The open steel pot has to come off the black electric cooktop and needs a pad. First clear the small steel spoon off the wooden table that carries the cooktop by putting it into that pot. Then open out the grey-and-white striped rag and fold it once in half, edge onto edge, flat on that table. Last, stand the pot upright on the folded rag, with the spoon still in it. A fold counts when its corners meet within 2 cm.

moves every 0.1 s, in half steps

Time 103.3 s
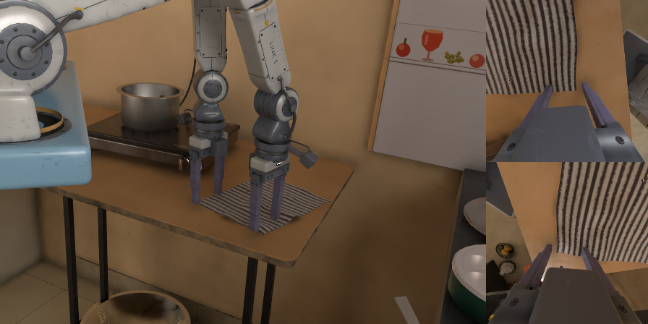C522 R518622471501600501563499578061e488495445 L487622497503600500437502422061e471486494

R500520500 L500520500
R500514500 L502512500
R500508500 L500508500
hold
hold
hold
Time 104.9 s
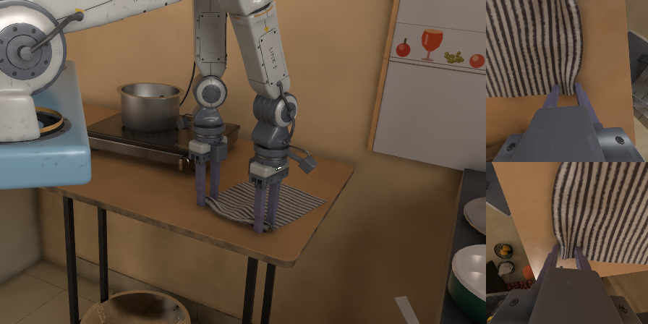C522 R518624472502600501563498578031e489497446 L488624497504600501437503422032e472488494

R498502500500500500494 L498504498500500502494
hold
R500504500498500502494 L498504498500500502494
hold
R498502498500500502494 L496504498500500502494
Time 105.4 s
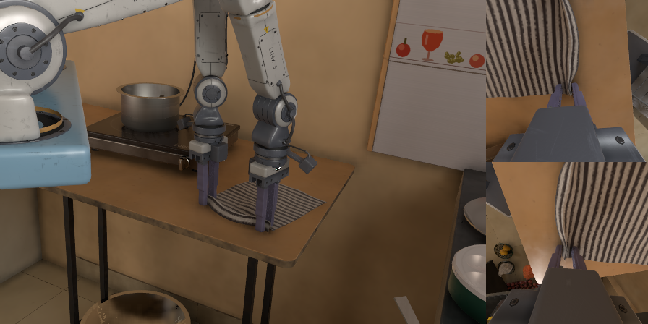C522 R518624472501600501563498578019e489497446 L488624497503600501437503422020e472488494

hold
R498504498500500500495 L496504498500500502495
hold
R500504500498500500497 L498504500500500500497
hold
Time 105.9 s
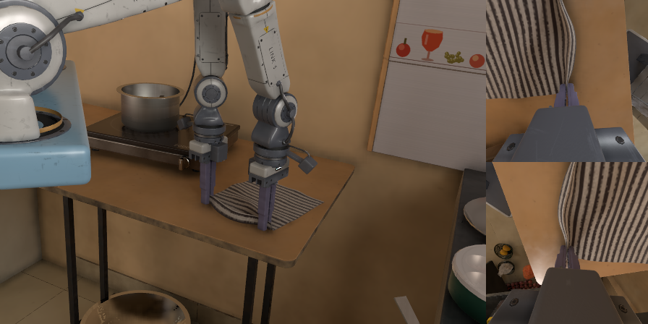C522 R518624472502600501563498578003e489497446 L487624497503600501437502422003e472488494

R500504500500500500497 L498504500500500500497
hold
hold
R500504500500500500504 L498504500500500502504
hold
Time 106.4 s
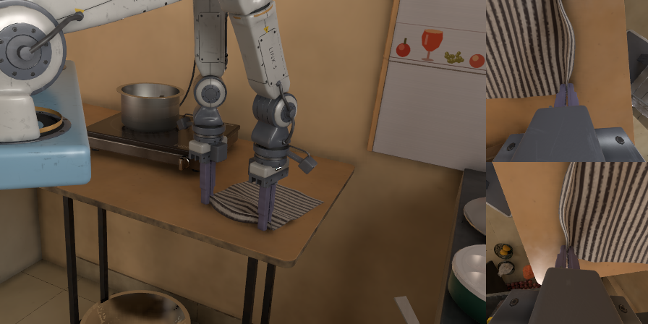C522 R518624472502600502563498578002e489497446 L487624497503600501437502422003e472488494

hold
hold
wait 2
R508486508498502502500 L506486508500502502500
R515468517498504502500 L513470519500504504500
R523452527498506502500 L523454527500506504500
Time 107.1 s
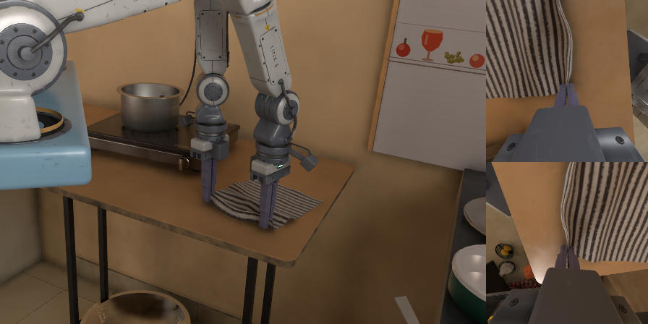C522 R519622473501600501564499577002e489497445 L488622498502600501436502423003e471486495

R525446529498506502500 L525448533498506504500
R529446535498504502500 L531446537
R532448541 L534446543
R536452545 L540452550
R542460548 L544460554
